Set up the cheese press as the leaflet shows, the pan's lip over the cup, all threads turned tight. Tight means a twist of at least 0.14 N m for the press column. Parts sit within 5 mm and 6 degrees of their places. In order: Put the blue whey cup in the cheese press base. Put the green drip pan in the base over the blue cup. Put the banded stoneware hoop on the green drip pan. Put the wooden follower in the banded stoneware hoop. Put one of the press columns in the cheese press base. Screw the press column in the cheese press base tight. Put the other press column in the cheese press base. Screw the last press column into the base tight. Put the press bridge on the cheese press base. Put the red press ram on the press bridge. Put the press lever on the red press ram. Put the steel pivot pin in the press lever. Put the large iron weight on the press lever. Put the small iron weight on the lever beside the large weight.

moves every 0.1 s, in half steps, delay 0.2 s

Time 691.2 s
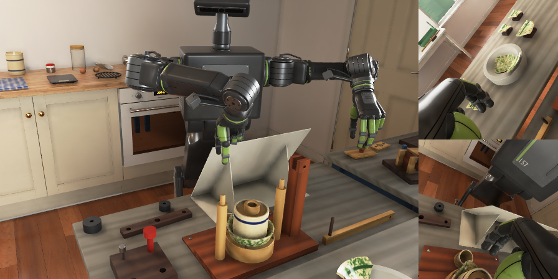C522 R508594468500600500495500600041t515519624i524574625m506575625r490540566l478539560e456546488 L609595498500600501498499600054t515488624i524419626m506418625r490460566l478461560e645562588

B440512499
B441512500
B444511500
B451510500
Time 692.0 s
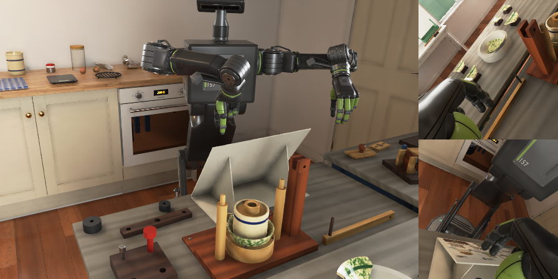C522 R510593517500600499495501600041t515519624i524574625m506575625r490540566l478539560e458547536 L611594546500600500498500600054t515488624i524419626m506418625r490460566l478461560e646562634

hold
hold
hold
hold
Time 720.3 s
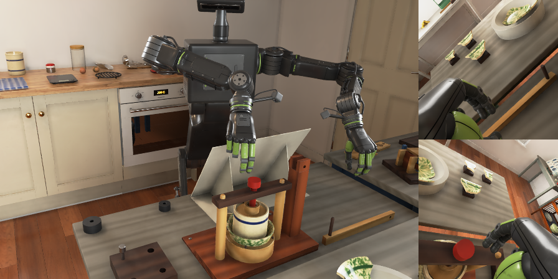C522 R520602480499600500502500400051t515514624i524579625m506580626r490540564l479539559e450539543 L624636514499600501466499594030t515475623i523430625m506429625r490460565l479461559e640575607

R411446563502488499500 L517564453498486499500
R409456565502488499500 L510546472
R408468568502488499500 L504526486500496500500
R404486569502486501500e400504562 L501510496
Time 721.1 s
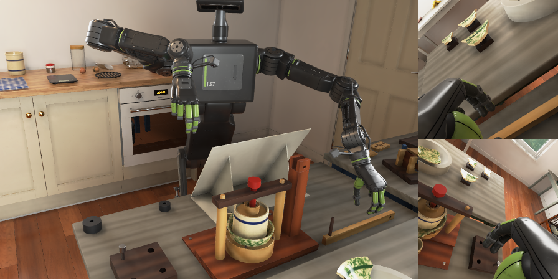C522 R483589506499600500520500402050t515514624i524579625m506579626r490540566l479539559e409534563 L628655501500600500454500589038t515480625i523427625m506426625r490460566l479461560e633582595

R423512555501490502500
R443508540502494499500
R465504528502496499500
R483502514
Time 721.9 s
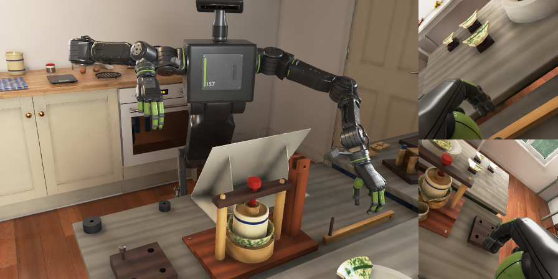C522 R459593523500600500530500405050t515514624i524579625m506579626r490540566l479539559e387551587 L628655501500600500454501589038t515480625i523427625m506426625r490460566l479461560e633583595

hold
L501496502
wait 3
L501508502
L503522503
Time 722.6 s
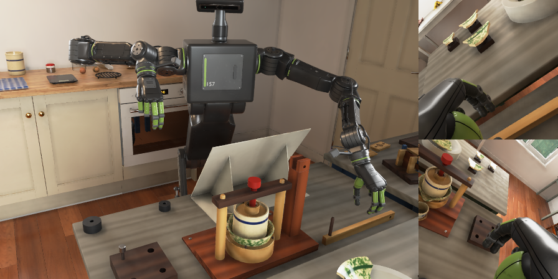C522 R459593523500600501530501405050t515514624i524579625m506579626r490540566l479539559e387551587 L628655501500600500454501589038t515480625i524427625m506426625r490460566l479461560e633582595

L503540503502500499500
L503552503502502499500
L503558503
L502552501
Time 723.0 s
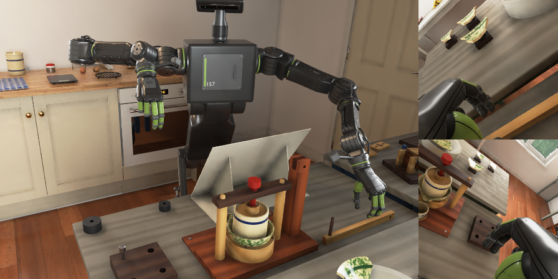C522 R459593523500600501530501405050t515514624i524579625m506579626r490540566l479539559e387551587 L629660501500600500454500589038t515480625i524427625m506426625r490460566l479461560e631585594

L501536502
L499522502
L501508502
hold
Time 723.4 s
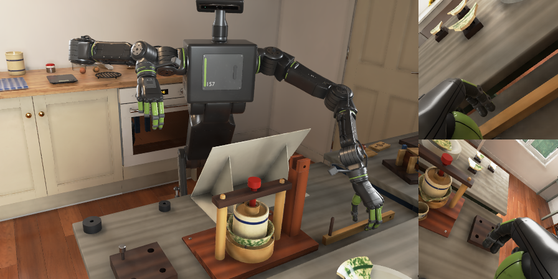C522 R459593523500600501530501405050t515514624i524579625m506579626r490540566l479539559e387551587 L629672501500600501455500589038t515480625i524427625m506426625r490460566l479461560e628591592

hold
Lt500494500i500504500m500505500
hold
Lt500494500i500504500m500505500
Lt500495500i500504500m500505500
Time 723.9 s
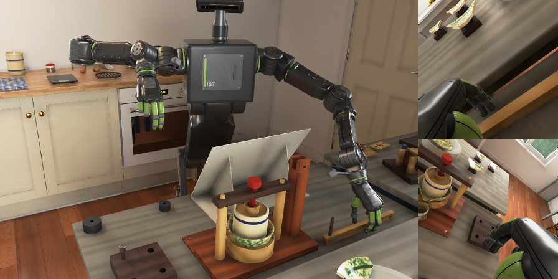C522 R459593523500600501530501405050t515514624i524579625m506579626r490540566l479539559e387551587 L629673501501600500455500589033t515477625i524429625m506429625r490460566l479461560e628591592

Lt500495500i500504500m500505500
Lt500495500i500504500m500505500
Lt500496500i500504500m500505500
Lt500495500i500504500m500505500
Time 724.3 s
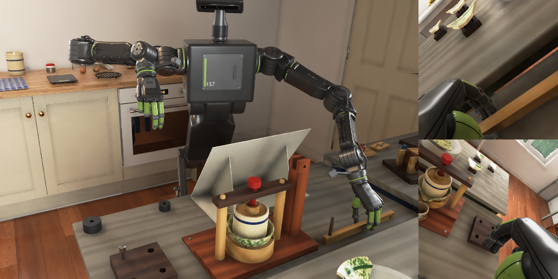C522 R459593523500600501530501405050t515514624i524579625m506579626r490540566l479539559e387551587 L629673501501600500455500589020t515470625i524434625m506435625r490460566l479461560e628591592

Lt500495500i500505500m500505500
Lt500500499i500505500m500500499
Li500505500m500500499
Lt500491497i500502499m500504498r500500499l500500499
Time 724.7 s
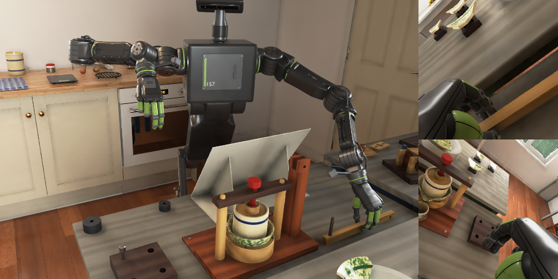C522 R459593523500600501530501405050t515514624i524579625m506579626r490540566l479539559e387551587 L629673501501600500455500589013t515467625i524438625m506439626r490460566l479461560e628591592

Lt501483496i499503498m500508498r500500497l500500498
Lt502478494i499506497m499509497l501500497
Lt502481494m499510496r500500497
L501490502i499508498r500500497l501499497e501490498
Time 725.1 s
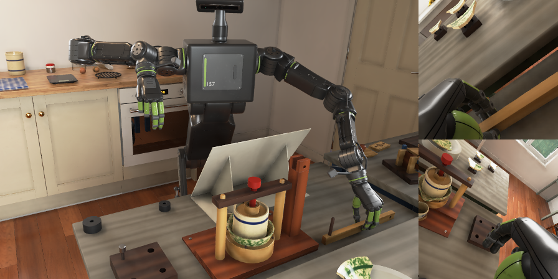C522 R459593523500600501530501405050t515514624i524579625m506579626r490540566l479539559e387551587 L629673501501600500455500589011t515466624i524439625m507440625r490460564l479461558e628591592

L501478502r500500497
L500452500i498508497r500500497l500500498
L499428502r500500497l500500498
L499402502
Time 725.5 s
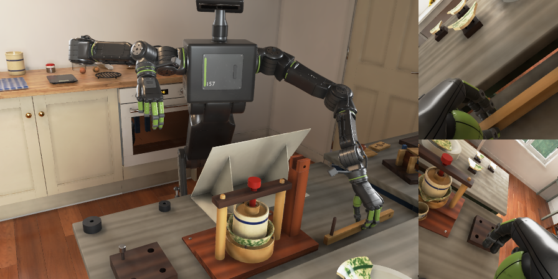C522 R459593523500600501530501405050t515514624i524579625m506579626r490540566l479539559e387551587 L630671501501600500455500589010t516465625i524439626m506440626r490460561l479460555e628589592

L498386501r500499498l500499498
L493382496e517452507
L483390486500500500500e506454492
L465406469t501483494r499499499l500499499e489466470
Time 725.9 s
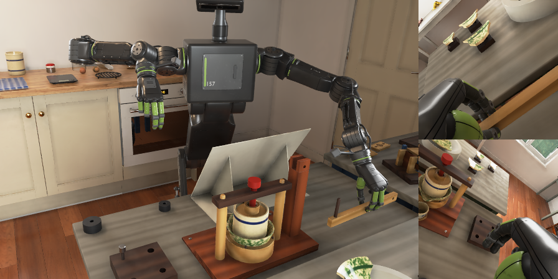C522 R459593523500600501530501405050t515514624i524579625m506579626r490540566l479539559e387551587 L629648501501600500455500589010t516465625i523439625m506440625r491460558l479460553e634579596

L446422454e472476450
L429434440e457478436
L420444430r500499499l500499499
L417448427
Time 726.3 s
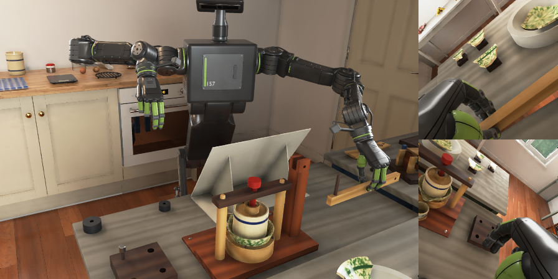C522 R459593523500600501530501405050t515514624i524579625m506579626r490540566l479539559e387551587 L620629493501600500455500589010t516465625i523439625m506440625r490459557l478459552e629572587

L415446428
L415448434
L412450443
L407450462e421472453
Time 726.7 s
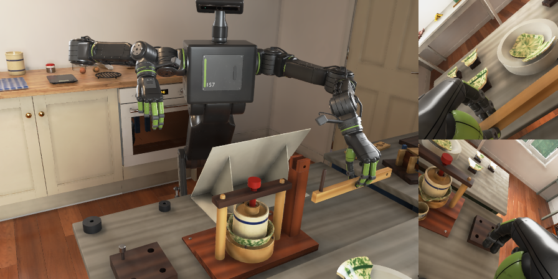C522 R459593523500600501530501405050t515514624i524579625m506579626r490540566l479539559e387551587 L602618476501600501455500589010t516465625i523439625m506440625r490458556l478458551e613568570

L400450480e428470463
L395450499e439476471
L390454511e442476476
L390454515e442474480
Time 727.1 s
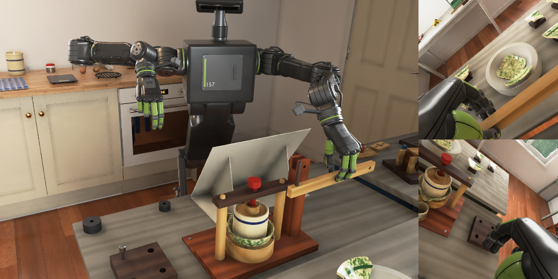C522 R459593523500600501530501405050t515514624i524579625m506579626r490540566l479539559e387551587 L583609468501600500454500589010t516465625i523439625m506440625r490458556l478458551e600564563

L390454517e436476482
L390454517501500502500e425476481
L394460516e420478485
L412474514e430486490
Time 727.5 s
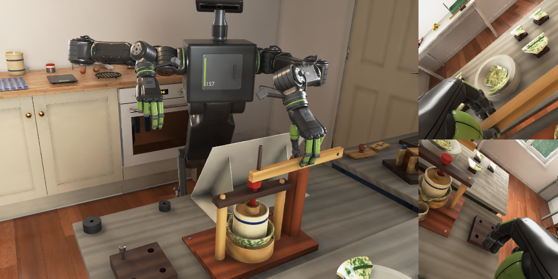C522 R459593523500600500530501405050t515514624i524579625m506579626r490540566l479539559e387551587 L558599470501600500454501589010t516465625i523439625m506440625r490458556l478458551e588558559

L433488512t500483494m500511495r500499499e446492496
L461504508
L481510506
L495508504
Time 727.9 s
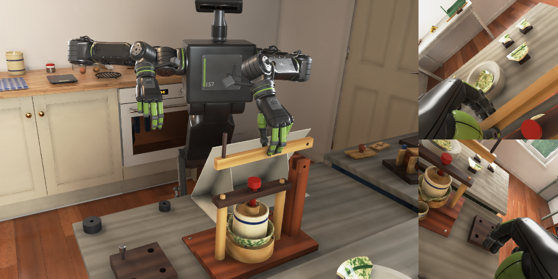C522 R458593523500600501530501405050t515514624i524579625m506579626r490540566l479539559e387551587 L537593473501600500454500589010t516465625i523439625m507440625r490458556l478458551e573555556

hold
hold
hold
hold
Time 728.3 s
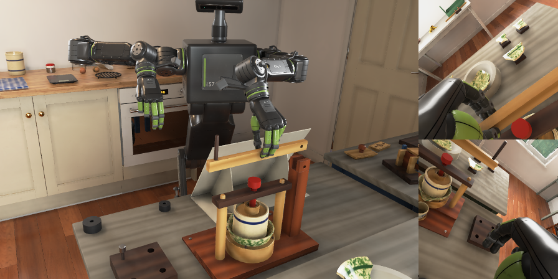C522 R459593523500600501530501405050t515514624i524579625m506579626r490540566l479539559e387551587 L535595473501600500454500589010t516466625i523439625m507440625r490457556l478458551e572555556

hold
L506498505
hold
hold
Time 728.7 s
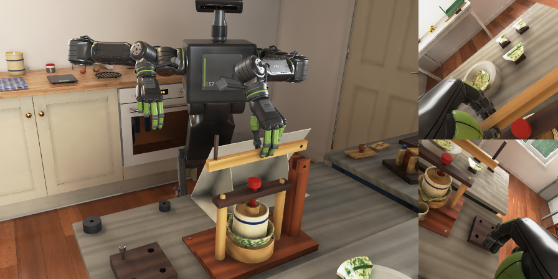C522 R459593523500600501530501405050t515514624i524579625m506579626r490540566l479539559e387551587 L535595473501600500454500589010t516466625i523439625m507440625r490457556l478458551e572555556

hold
L501502504
L503510503500502500500
L506516505499504498500
L506518505498504499500
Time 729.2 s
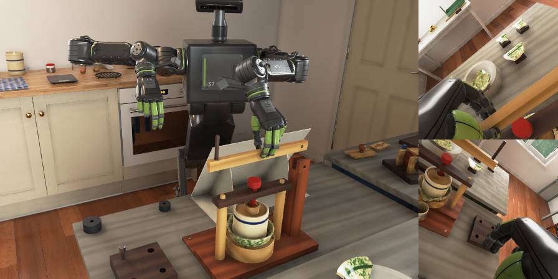C522 R459593523500600501530501405050t515514624i524579625m506579626r490540566l479539559e387551587 L536596473500600500454500589010t516466625i523439625m507440625r490457556l478458551e572556556

L506516505
L504510505500502500500
Li499507498m498512494
hold
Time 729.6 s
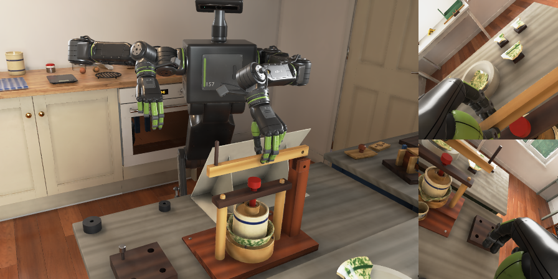C522 R459593523500600501530501405050t515514624i524579625m506579626r490540566l479539559e387551587 L536600473501600499456501590010t516466625i523439625m507440625r490457556l478458551e575558556

hold
L502496501
L504496499
L504498499
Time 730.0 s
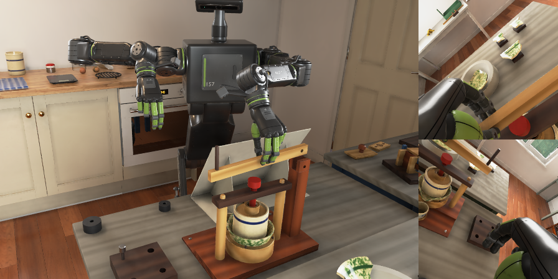C522 R459593523500600501530501405050t515514624i524579625m506579626r490540566l479539559e387551587 L536601473502600500457501590010t516466625i523439625m506441625r490457556l478458551e575558556

L503502503
L502504506
L502504506
L500506506
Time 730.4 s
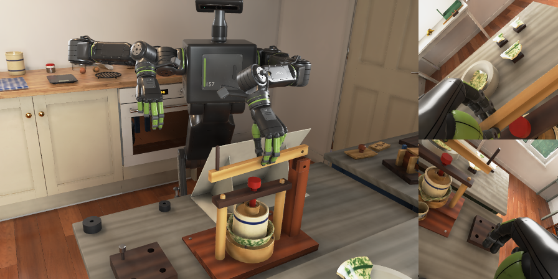C522 R459593523500600501530501405050t515514624i524579625m506579626r490540566l479539559e387551587 L536601473502600500457501590010t516466625i523439625m506441625r490457556l478458551e575559556

L500506506
L502506506
L503506503
L502504501
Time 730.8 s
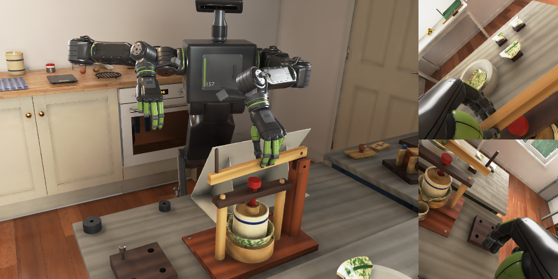C522 R459593523500600501530501405050t515514624i524579625m506579626r490540566l479539559e387551587 L536603473502600499457501590010t516466625i523439625m506441625r490457556l478458551e575560556

Lt499483495m500511495
L501498504
hold
hold
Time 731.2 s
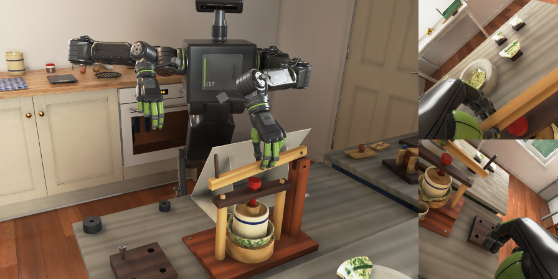C522 R459593523500600501530501405050t515514624i524579625m506579626r490540566l479539559e387551587 L536604473502600499457501590011t515466625i523439625m506441625r490457556l478458551e575560556

L503490503497500505500
L503482503496504507500
L505478503495506512500
L505480503496506514500
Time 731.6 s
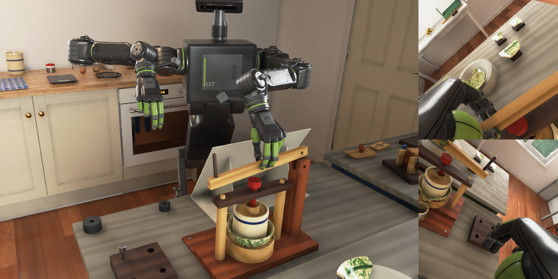C522 R459593523500600501530501405050t515514624i524579625m506579626r490540566l479539559e387551587 L536604473500600499457501590011t515466625i523440625m506441625r490457556l478458551e576560556

L503488503497504509500
hold
hold
hold
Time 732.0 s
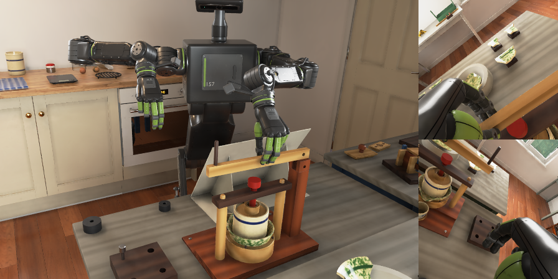C522 R459593523500600501530501405050t515514624i524579625m506579626r490540566l479539559e387551587 L536601473493600496461501592011t515466625i523440625m506441625r490457556l478458551e581560557

L503494503502500499500
L503492503502498499500
L502496501504496501500
L502500501506496500500
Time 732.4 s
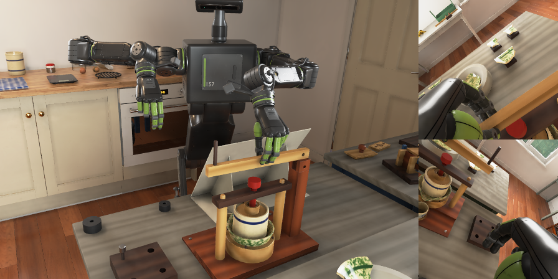C522 R459593523500600501530501405050t515514624i524579625m506579626r490540566l479539559e387551587 L536600473493600497461500592011t515466625i523440625m506441625r490457556l478458551e580560557

hold
L501498502502500499500
L503498503
hold
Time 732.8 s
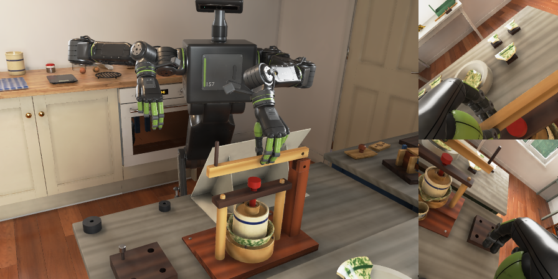C522 R459593523500600501530501405050t515514624i524579625m506579626r490540566l479539559e387551587 L536600473493600500459497591011t515466625i523440625m506441625r490457556l478458551e578560557

hold
L502498501499500498500
L504498499
L504500501501500498500
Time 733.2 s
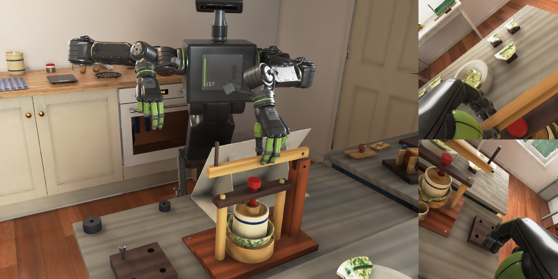C522 R459593523500600501530501405050t515514624i524579625m506579626r490540566l479539559e387551587 L536601473493600501459497591011t515466625i523440625m506441625r490457556l478458551e578560557

L503504503
L500504506
L500504506
L502504506
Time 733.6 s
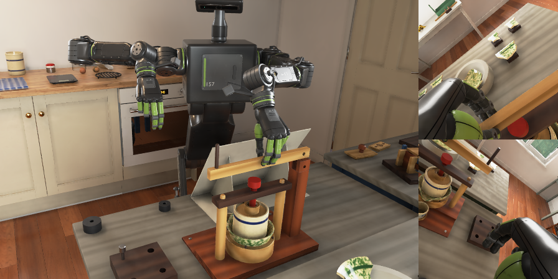C522 R459593523500600501530501405050t515514624i524579625m506579626r490540566l479539559e387551587 L537602473495600501459497591011t515466625i523440625m506441625r490457556l478458551e577560556

L502506506
L501506504
L501504504
L501502504
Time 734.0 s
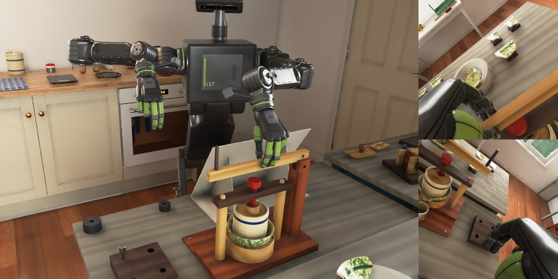C522 R459593523500600501530501405050t515514624i524579625m506579626r490540566l479539559e387551587 L537603473495600501459497591011t515466625i523440625m506441625r490457556l478458551e577561556

hold
hold
hold
L502504501
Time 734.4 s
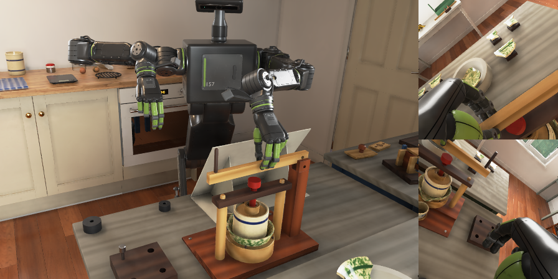C522 R459593523500600501530501405050t515514624i524579625m506579626r490540566l479539559e387551587 L536604473495600501459497591011t515466625i523440625m506441625r490457556l478458551e577562556

L502512501499500502500
L501520504
L503522503
L502516501e496502499
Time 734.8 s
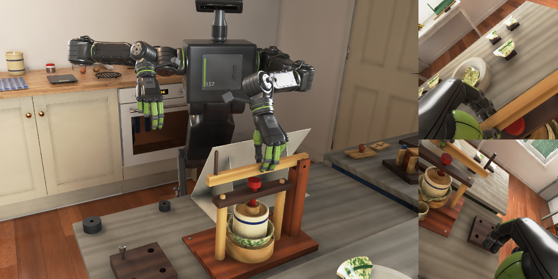C522 R459593523500600501530501405050t515514624i524579625m506579626r490540566l479539559e387551587 L536607473494600501459497591011t515466625i523440625m506441625r490457556l478458551e578563556

L502508501
Lt500482493i500506498
hold
hold
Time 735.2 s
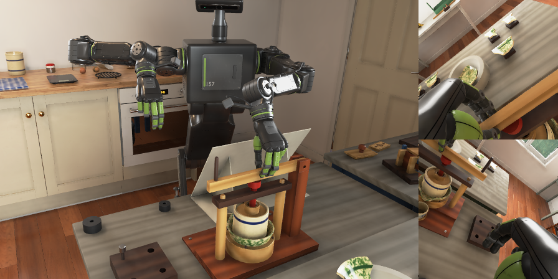C522 R459593523500600501530501405050t515514624i524579625m506579626r490540566l479539559e387551587 L537610473494600501459497591011t515466625i523440625m506441625r490457556l478458551e578564557

Rt500499500i500501500m500499499 L503498503
Rt500494501i499508501m500490495
Rt500484501i496517501m499474480
Rt500478499i494520499m500468462
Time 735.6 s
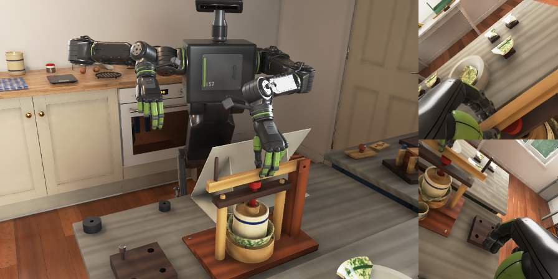C522 R459593523500600501530501405050t515514624i524580625m506578625r490540566l479539559e387551587 L537610473494600501459497591010t515466625i524440625m506441625r490457556l478458551e578564556

Rt500481497i494517497m501478458
Ri495510498m501491472
Rm500499489
Rt500498500m500500496
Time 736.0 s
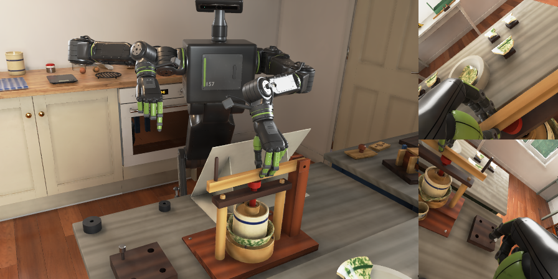C522 R459593523500600501530501405068t515491624i517603624m506544582r490540566l479539559e387551587 L537610473494600501459497591010t515466625i524440625m506441625r490457556l478458551e578564557

L501498504
hold
hold
R500506492500500506500t500508501i500492501 Lt500488497i499504499m500507497
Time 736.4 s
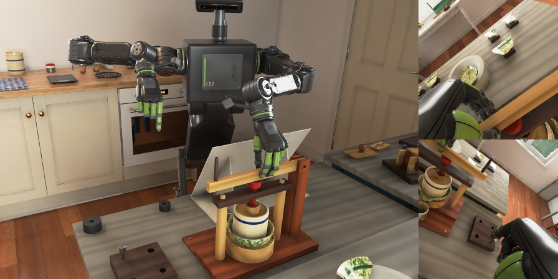C522 R459593523500600501530501405072t515488623i515604624m506544575r490540566l479539559e387551587 L537610473494600501459497591010t515466625i524440625m506441625r490457556l478458551e578564556

R497518478497500511500t500511501i500488501 Lt500497500i500501500m500502500
R495534457493502519500t500513501i500489501 Lt500501500i500498500m500499500
R492548440492502528500t500512500i500494499 Lt500503500i500496500m500496500
R489558424492502534500t500512500i500492499e548472431 L503492503t500507499i500493500m500493500r500500501l500500501
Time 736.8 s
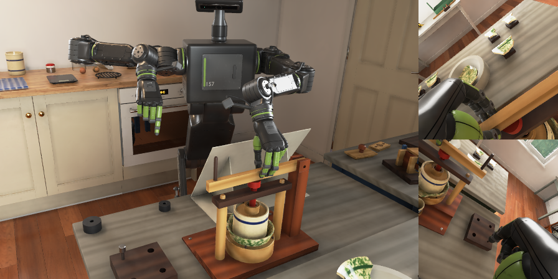C522 R458596519494600499529501404057t515497624i515593627m506544575r490540566l479539559e388550584 L537610473494600501459497591012t515468625i524439625m506441625r490457556l478458551e578564557

R489566416489502539500t500512500i500491500 L506482505t500510499i500491500m500489500r500501504l500502504
R488568412487502540500t500512500i500489500 L515468514t500507499i500494500m500492500r500503505l500501503
R488572412487502540500t500511500i500489500 L528458529500504500500m500496500r500502506l500501504
R488570414487502540500t500505500i500493500e574536421 L544452549500508500500r500501503
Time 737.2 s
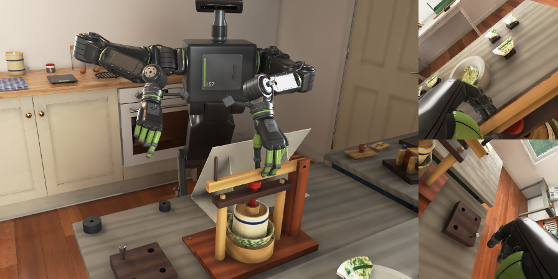C522 R454610501468595493527502404037t515512624i515583626m506544575r490540566l479539559e398545570 L537608473494600501459497591029t515476624i524431625m506431625r490458558l478459553e579563557

R488570414487502540500t500503499i500495499m500500499e578548426 L562452565499510498500r500500502l501502504
R486572412487502540500t500501500i500496500 L575452573499510498500r500500502
R486572412487502540500t500503500 L579454580499512498500t500499500l501501503
R486572412489502539500t500504499i500494499 L582454584499514498500r500500502
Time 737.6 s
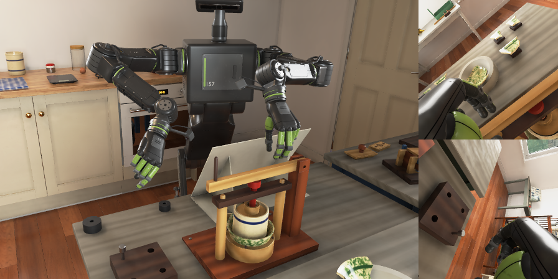C522 R450626481442580487525502403024t515520624i515574625m506544574r490540566l479539559e414551553 L548598484495600500464498593033t515477624i524430625m507429625r490460563l478461557e594559561

R485572417489502539500t500502500i500499500m500500501 L582454584501514498500r500500502e590484562
R487566431489502533500t500505499i500494499m500499500r500500499 L582460584501512498500e587486572
R490556447491500524500t500498501i500501501m500500501r500500501 L581468586501512498500e580494576
R492538467495500516500t500499500i500502500 L581482586501514498500e576506583
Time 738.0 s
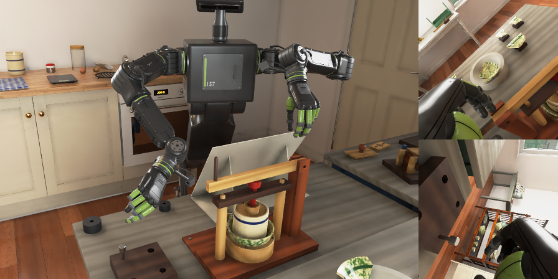C522 R446641461421559483522502402019t515523624i515570625m506544574r490540566l479539559e435565542 L565589502496600500473499596032t515476624i524430625m507429625r490460565l479461559e616556573

R495522485496500507500r500500501 L583496586501514498500e573510595
R496510495497500503500 L583510587501514498500
L583516587499512498500
R499498502 L583522586499512498500
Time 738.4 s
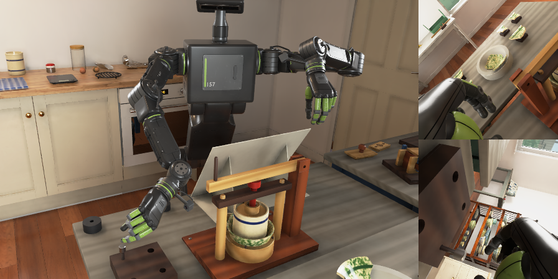C522 R444649454415550482521500402020t515523624i515571625m506544575r490540566l479539559e448578540 L584587520498600500483499599032t515476624i524430625m507429625r490460566l479461559e634557593

L580520584501512498500
L574518578501512498500
L562514567499510498500
L544510549500508500500
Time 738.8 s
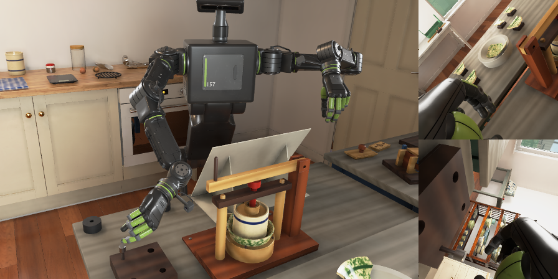C522 R444649454415550482521500402020t515523624i515572625m506544575r490540566l479539559e449579540 L602592539499600500492500600032t515476624i524430625m507429625r490460566l479461559e645561620

L528506531
L513502515502502499500
hold
hold
